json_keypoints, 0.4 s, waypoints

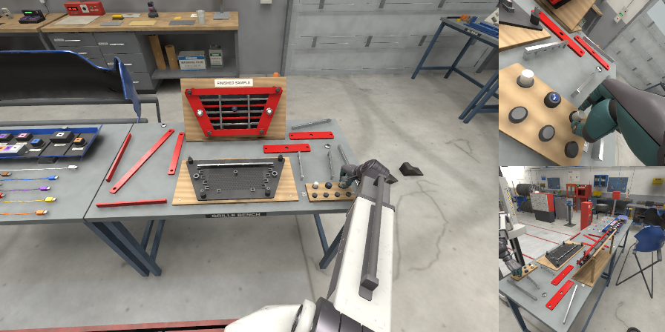R 632 -285 28, 0 -1 -100, 100 -1 0, 6, tips 15 30 122, 15 66 123, 7 36 87, -9 31 79, -18 32 70. Base. Head -3 47. Camera 33 166 803, 68 -4 -73, -5 -100 0
{"arm": {"points": [632.4, -284.0, 147.6, 618.9, -285.0, 27.6, 644.9, -285.2, 27.5], "thumb": [15.2, 29.8, 122.3], "index": [15.2, 65.7, 122.7], "middle": [6.7, 35.8, 86.6], "ring": [-8.7, 31.4, 78.6], "little": [-18.2, 32.5, 70.2]}, "base": [0.0, 0.0, 0.000], "head": [-0.053, 0.818]}

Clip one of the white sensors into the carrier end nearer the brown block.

{"arm": {"points": [632.1, -283.1, 145.2, 620.6, -284.6, 25.3, 642.8, -284.7, 25.2], "thumb": [15.3, 32.9, 121.8], "index": [14.9, 67.1, 123.1], "middle": [6.7, 35.9, 86.7], "ring": [-8.8, 31.6, 78.1], "little": [-17.9, 32.9, 70.8]}, "base": [-0.1, -0.2, 0.000]}
